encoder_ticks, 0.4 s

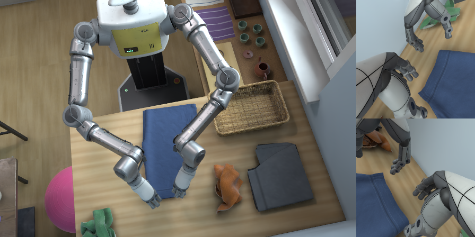R joints 69 30 -56 71 58 -60 22, 831 -68 97, 2 1 -100, 86 50 2, 69, tips 12 9 134, 25 93 135, 6 94 136, -11 94 131. L joints 81 38 -79 76 76 -47 22, 810 74 97, -1 2 -100, -80 60 2, 69, tips 12 -8 134, 25 -94 136, 7 -94 135, -11 -94 131. Torso joints 657. Base. Camera 1078 62 1534, -38 4 -92, 19 98 -4
2836,2391,1412,2855,2708,1370,2300,69,12,9,134,25,93,135,6,94,136,-11,94,131,2966,2483,1146,2910,2915,1513,2301,69,12,-8,134,25,-94,136,7,-94,135,-11,-94,131,657,0,0,2048

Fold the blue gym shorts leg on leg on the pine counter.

2838,2379,1404,2849,2693,1359,2327,69,11,9,134,25,93,135,6,93,136,-11,94,131,2963,2452,1140,2870,2861,1517,2391,69,11,-9,134,25,-94,136,7,-94,135,-11,-94,131,657,0,0,2048
